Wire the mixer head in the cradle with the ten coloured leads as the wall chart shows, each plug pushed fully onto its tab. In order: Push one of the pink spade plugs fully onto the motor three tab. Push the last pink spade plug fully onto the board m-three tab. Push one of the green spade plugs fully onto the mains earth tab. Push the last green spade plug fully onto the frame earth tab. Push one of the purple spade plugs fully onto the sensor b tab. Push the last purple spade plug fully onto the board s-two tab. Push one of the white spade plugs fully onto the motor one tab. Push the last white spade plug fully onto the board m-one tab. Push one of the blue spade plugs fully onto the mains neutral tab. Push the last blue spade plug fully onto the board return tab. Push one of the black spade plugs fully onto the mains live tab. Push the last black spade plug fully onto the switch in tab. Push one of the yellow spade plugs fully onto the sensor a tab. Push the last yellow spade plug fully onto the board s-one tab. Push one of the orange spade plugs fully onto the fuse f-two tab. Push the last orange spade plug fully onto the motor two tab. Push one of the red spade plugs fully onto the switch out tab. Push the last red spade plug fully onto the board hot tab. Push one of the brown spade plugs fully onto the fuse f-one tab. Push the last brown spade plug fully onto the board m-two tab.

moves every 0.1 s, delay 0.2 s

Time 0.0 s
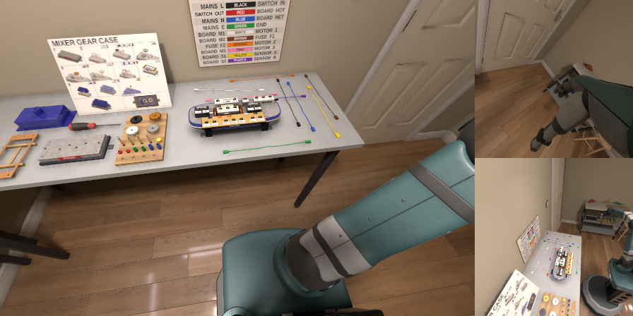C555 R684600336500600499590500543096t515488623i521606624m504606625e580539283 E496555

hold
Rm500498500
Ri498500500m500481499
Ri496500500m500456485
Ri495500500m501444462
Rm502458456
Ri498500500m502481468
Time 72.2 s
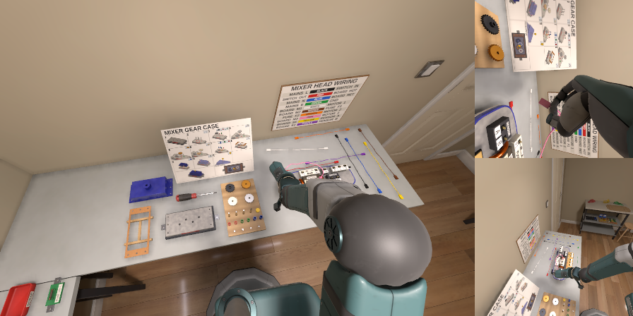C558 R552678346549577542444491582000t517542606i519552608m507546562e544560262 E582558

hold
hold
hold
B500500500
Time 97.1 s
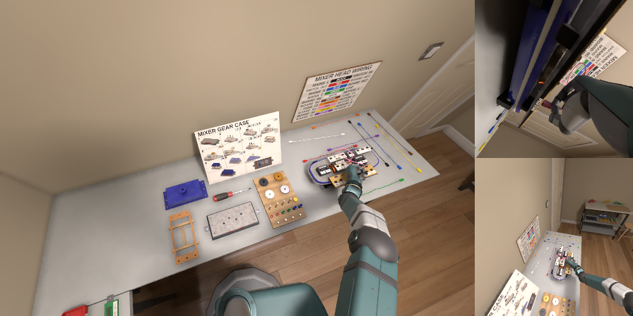C558 R658702361593518533468490594000t514546608i518556610m507545563e586627267 E582558

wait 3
R494519493
R494512493
R495502494
R496490496
R498478499
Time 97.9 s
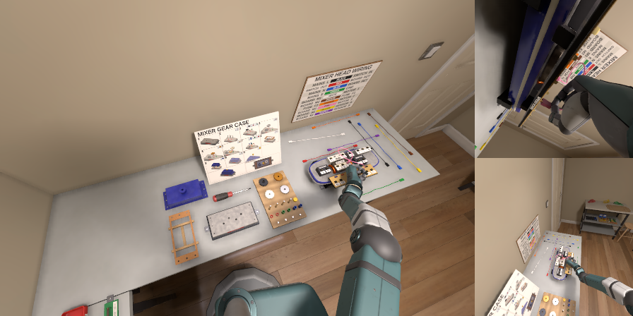C558 R657701360592520533468491594000t515546607i518555610m507545563e586625267 E582558

R501469501t507523478i507472475
R502470501t507521481i506473478
R502473501t506518485i505476482m500501498
R502478501t505515488i504480486
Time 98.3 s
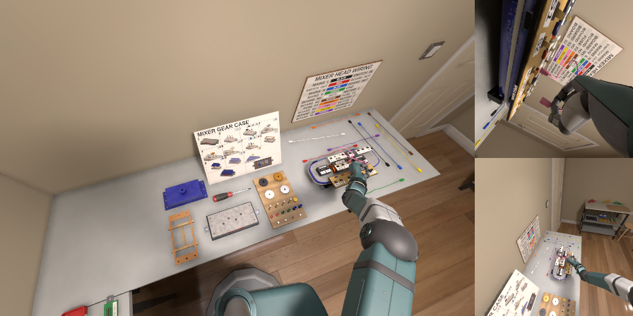C558 R656692359592521533468492594000t515546607i519554609m507545563e586613267 E582558

R501482501t505513490i504483488
R501487501m500500501
R501491500
hold
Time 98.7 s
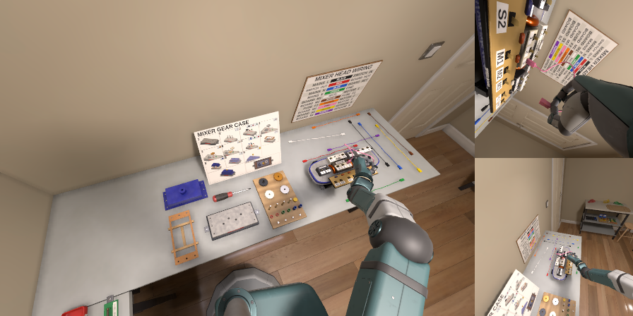C558 R656683360592521533468492594000t515543607i519553610m507546561e586605267 E582558

hold
Rt505515490i504484488
R500500500
R499500500
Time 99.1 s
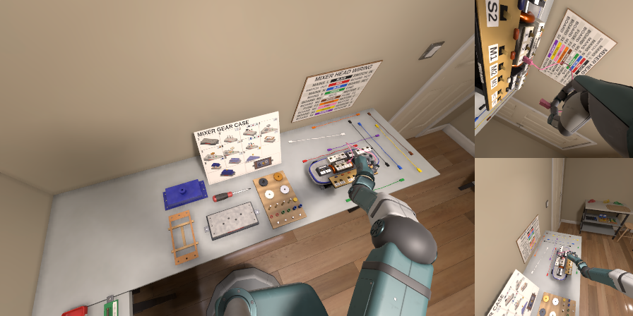C558 R656681360592521533468492595000t515543607i519552610m507546562e586603266 E582558

R491499498500499502500
R482499496501499505500
R471497495501498508500
R463497493501498511500
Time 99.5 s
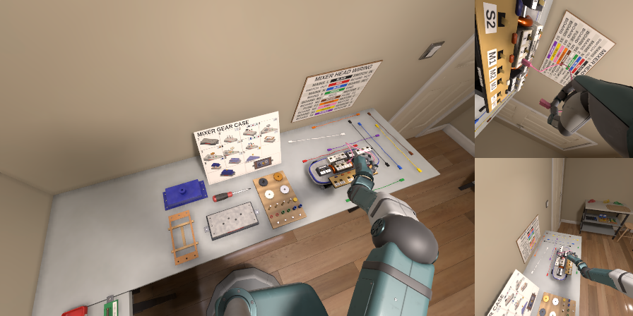C558 R653681359592523533468491594000t515543607i519552610m507546562e585602266 E582558

R455496492501497513500t505516489i504483487
R451497491501497514500t506519486i505480484
R450496491500497514500t506521484i505478482
R450496491500497514500t507523481i506476479
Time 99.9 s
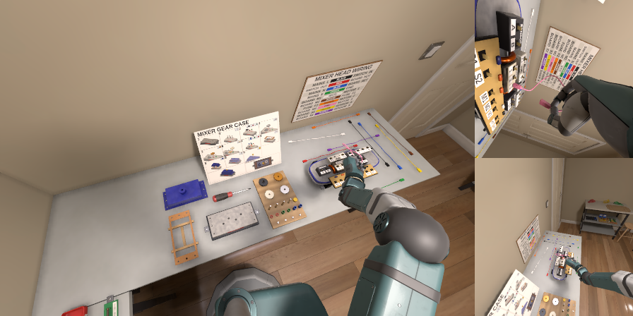C558 R637680357585536537466484593000t515543607i519552610m507546562e580590267 E582558

R450497491500497514500t507525479i506475477
R452497492499497514500t508527476i507473474
R457497493499498513500
R462497493499498511500
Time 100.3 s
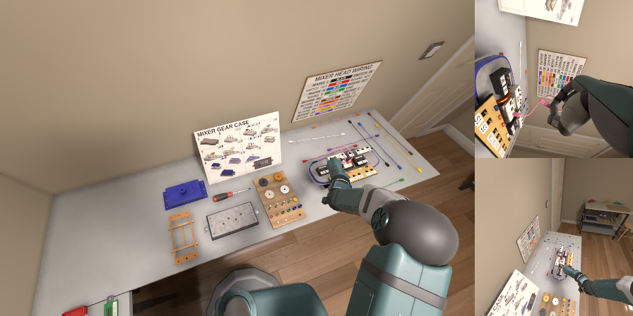C558 R615679353575553541466477591000t515543607i519552609m507546562e572579266 E582558

R468498495499498509500
R474499496499499507500t507525479i506475477
R481499497499499505500t506522482i505477480
R487499498499499503500t506519486i505480484m500500498
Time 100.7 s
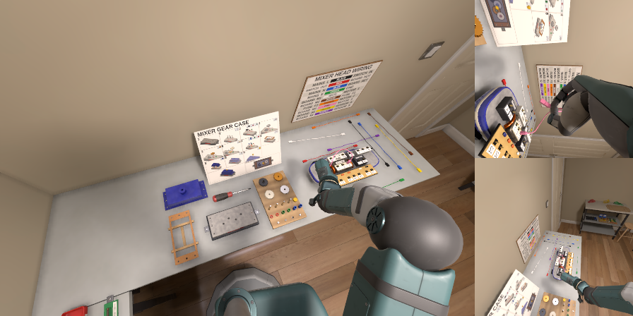C558 R600679350565564542467473591000t515543607i519552609m507546562e565571265 E582558

R493500499t505515490i504484488m500500499
R497500500500500501500
Rt505515490i504484488m500500501
hold
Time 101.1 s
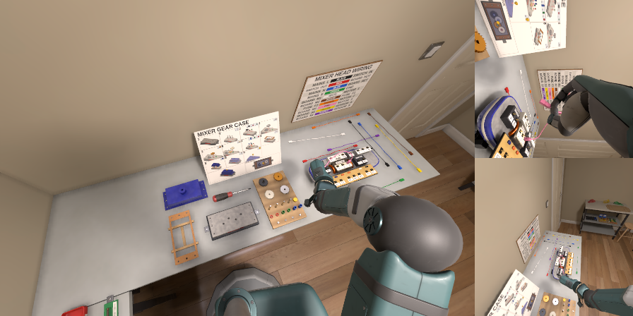C558 R595679349562567542467473591000t515543607i519552610m507546561e563569265 E582558

hold
B503500500
B510500500
B522500500
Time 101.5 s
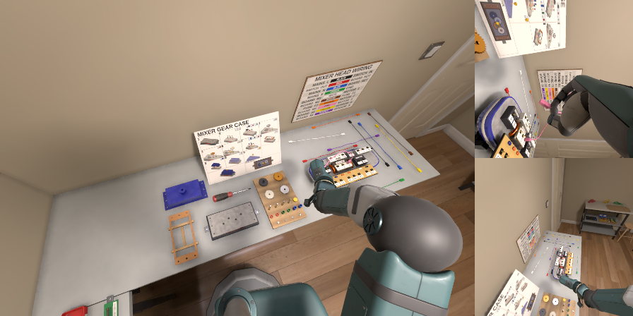C558 R595679350561567542468473591000t515543608i519552610m507546562e562569265 E582558

B534500501
B544500501
R502500500 B552500501
B559500500
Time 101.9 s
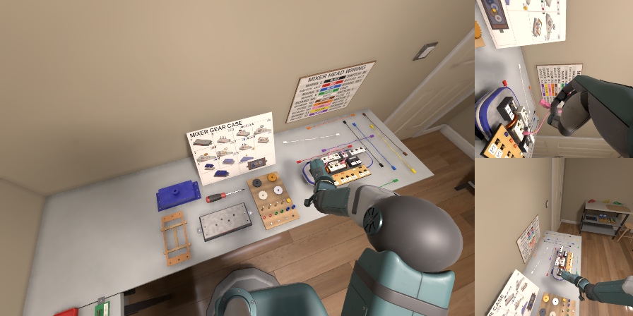C558 R595678350561567542468473591000t515543608i519552610m507546562e560569264 E582558

B564500500
B567500500
B567500500
B566500500
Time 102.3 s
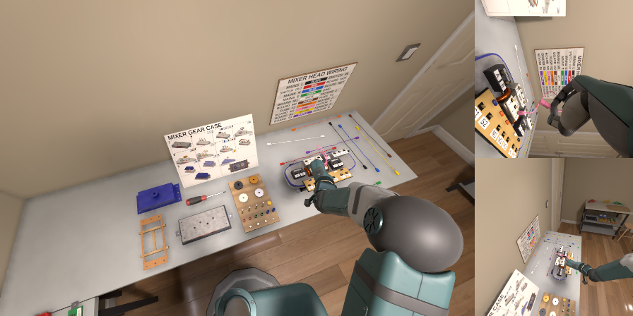C558 R595678349561567542468473591000t515543608i519552610m507546562e559569264 E582558

B562500499
B557500499
B549500499
B540500500
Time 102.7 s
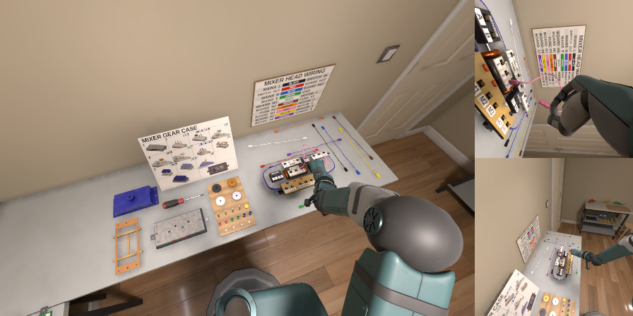C558 R595679349561567542468473591000t515543608i519552610m507546562e562569265 E582558

B529500500
B518500500
hold
hold
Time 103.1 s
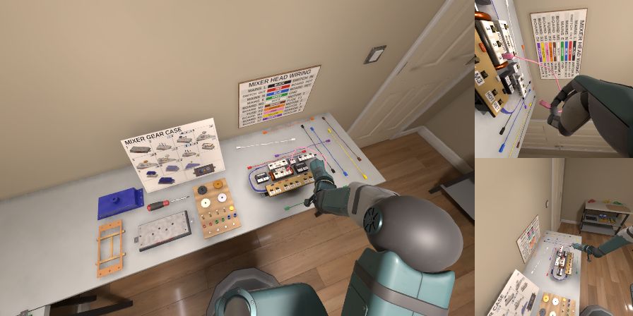C558 R594679350561567542468473591000t515543608i519552610m507546562e561569264 E582558

hold
hold
hold
hold
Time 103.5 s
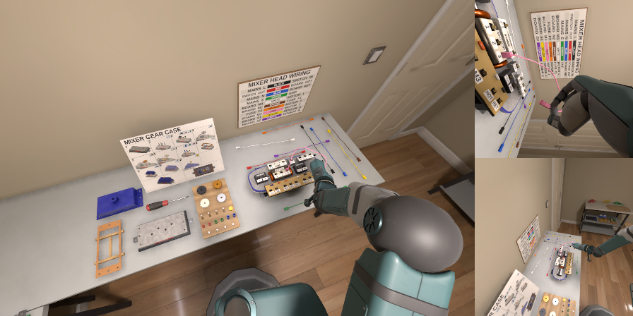C558 R595678350561567542468473591000t515543608i519552610m507546562e563569265 E582558

hold
hold
hold
R490500499500498500500
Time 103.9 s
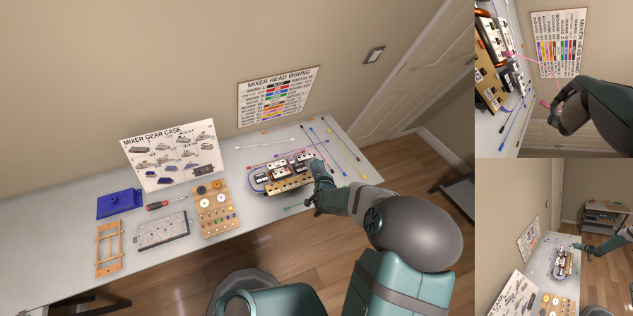C558 R595678350561567542468473591000t515543608i519552610m507546562e563569265 E582558

R479500498500496500500
R466499497500494500500
R456500496500492500500
R449500496500491500500
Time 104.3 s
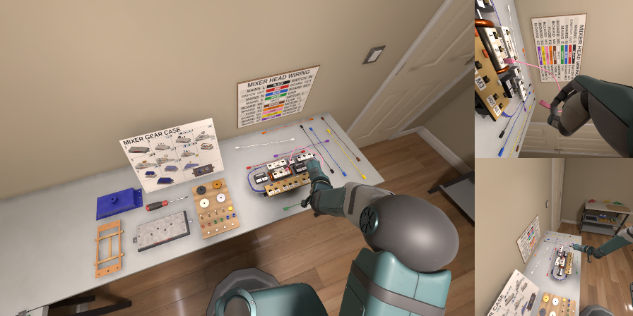C558 R589678349560567544465473590000t515543608i519552610m507546562e561568265 E582558

R445500496500490500500
R443500496500490500500
R442501496500489501500t505518487i504482485
R442500496500489501500t505516489i504483487
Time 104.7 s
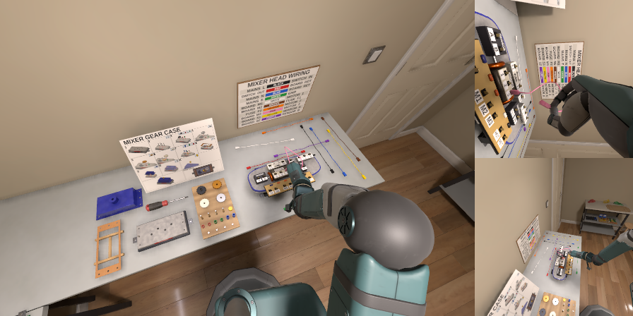C558 R567678348554567552453473584000t515543608i519552610m507546562e552566265 E582558

R442500496500489500500
R442500496500489500500
R444500496500489500500t505518487i504482485
R448500496500490500500t505516489i504483487
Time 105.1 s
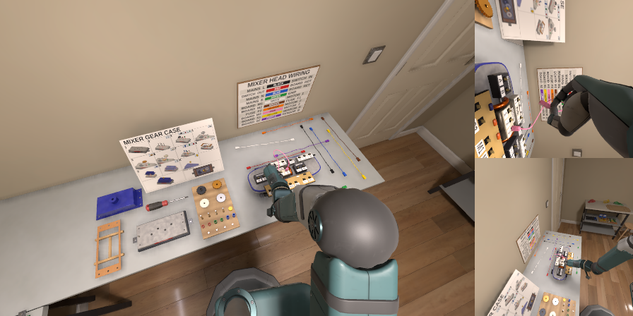C558 R543679346545567559440473575000t515543608i519552610m507546562e541565266 E582558

R454500496500491501500t505515490i504484488
R461499497500493501500
R468499498500494500500
R476500498500495500500i504484488
